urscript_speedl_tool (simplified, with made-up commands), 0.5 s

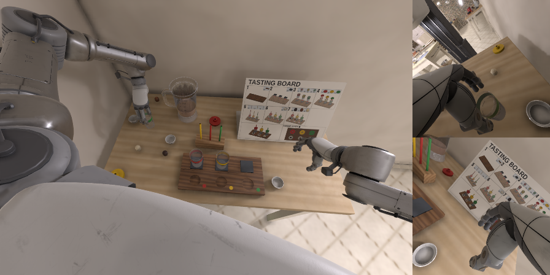R 383 593 266, 0 100 -1, -16 0 99, 69, tips 12 8 134, 26 93 136, 7 93 135, -11 44 71. L -307 631 521, 0 100 -1, -17 1 99, 73, tips 11 -6 134, 25 -96 135, 7 -95 136, -11 -43 71. Base. Head 21 58. Camera 726, 0 85 52, 100 0 0

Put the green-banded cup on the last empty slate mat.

right: speedl(in_tool([0.000, 0.000, 0.000, 0.00, 0.00, 0.00]), a=5)
right: rq_move(84)
right: set_thumb([0.000, 0.000, 0.000])
right: set_index([0.000, 0.000, 0.000])
right: set_middle([0.000, 0.000, 0.000])
right: set_ring([0.000, 0.000, 0.000])
left: speedl(in_tool([0.000, 0.000, 0.025, 0.00, 0.00, 0.00]), a=5)
left: rq_move(76)
left: set_thumb([0.000, 0.000, 0.000])
left: set_index([0.000, 0.000, 0.000])
left: set_middle([0.000, 0.000, 0.000])
left: set_ring([0.000, 0.000, 0.000])
set_base([0.000, 0.000, 0.000])
set_head([0.00, 0.00])
